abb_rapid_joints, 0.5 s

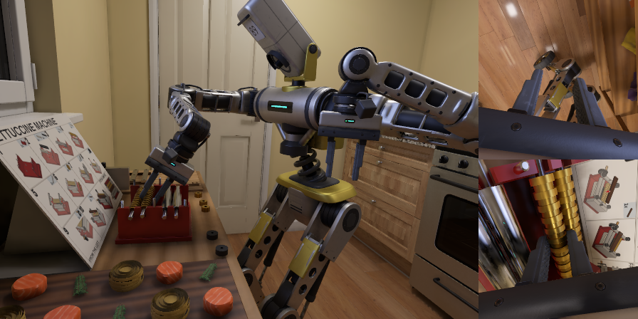R joints 92 4 -103 84 -118 86 16, 521 10 82, 49 -20 -85, 79 -31 53, 23. L joints 121 100 -92 142 -70 111 -94, 220 340 197, 0 0 -100, 64 -77 0, 40. Torso joints 339. Base. Camera 709 703 341, -53 -82 -22, -84 54 5
T_ROB_R: MoveAbsJ [92.1,3.7,-102.7,83.8,-117.8,85.6,15.9], vmax, fine, tool0;
T_ROB_R: g_MoveTo 23.3;
T_ROB_L: MoveAbsJ [120.8,100.4,-91.9,142.4,-69.9,111.0,-94.2], vmax, fine, tool0;
T_ROB_L: g_MoveTo 39.6;
Set_torso [339.3];
Set_base [0.0,0.0,0.0];

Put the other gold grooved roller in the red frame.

T_ROB_R: MoveAbsJ [91.8,3.7,-102.9,83.7,-118.1,85.4,16.0], vmax, fine, tool0;
T_ROB_R: g_MoveTo 38.3;
